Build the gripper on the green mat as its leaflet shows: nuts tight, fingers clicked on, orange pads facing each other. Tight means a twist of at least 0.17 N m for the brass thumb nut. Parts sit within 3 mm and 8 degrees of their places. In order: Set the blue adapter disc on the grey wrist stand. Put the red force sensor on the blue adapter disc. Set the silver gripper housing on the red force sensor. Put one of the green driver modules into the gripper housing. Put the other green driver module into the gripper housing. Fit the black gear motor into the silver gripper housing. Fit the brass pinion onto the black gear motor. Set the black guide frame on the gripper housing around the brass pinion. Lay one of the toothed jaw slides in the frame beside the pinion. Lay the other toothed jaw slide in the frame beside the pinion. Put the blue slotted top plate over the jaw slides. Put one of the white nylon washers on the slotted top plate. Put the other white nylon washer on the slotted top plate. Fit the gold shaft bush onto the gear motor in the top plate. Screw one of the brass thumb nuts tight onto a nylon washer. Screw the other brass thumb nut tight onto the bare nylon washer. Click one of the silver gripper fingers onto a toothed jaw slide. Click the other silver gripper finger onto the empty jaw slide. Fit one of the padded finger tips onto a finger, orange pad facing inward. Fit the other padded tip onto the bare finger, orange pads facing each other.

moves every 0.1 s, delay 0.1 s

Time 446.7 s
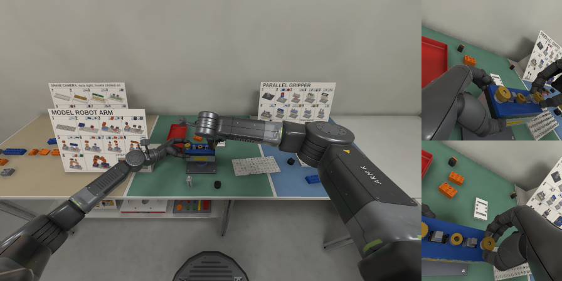C545 R503622363499600500543501590017t512529625i524561626m506561625r490540561l479540555e568569314 L474631363594534500500500400053t515487624i524419626m506419625r490457556l478458551e394608269 E500545

R501498499500524499500l500500498
Rr500501498l500501498
Rt504510497i499495498m500497498r500501498l500501498
hold
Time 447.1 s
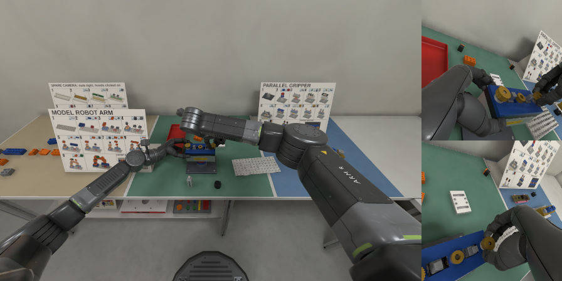C545 R503622363500600500574500567017t512529624i524561625m507561625r490541558l479540553e557571315 L474631363594534500500500400053t515487624i524419626m506419625r490457556l478458551e395608269 E500545

R501499499r500501499l500501499
Rm499497499r500501499
Rt503509498i499495499
R501498499500497500500t501504500i499498500m500499500
